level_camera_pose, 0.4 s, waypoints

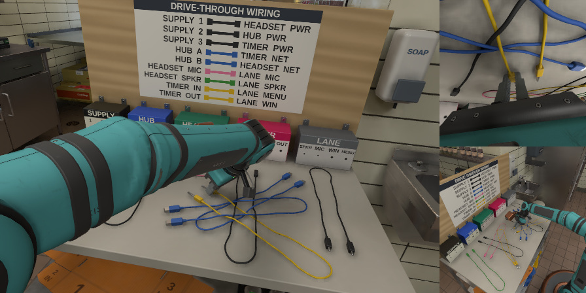R 10 474 656, -37 86 34, -69 0 -73, 12. Base. Camera 490, 3 46 89, 100 -6 0
R503619414463586534431500427012 B500500500

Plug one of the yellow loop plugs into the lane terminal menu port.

R503615414463586535431500428000
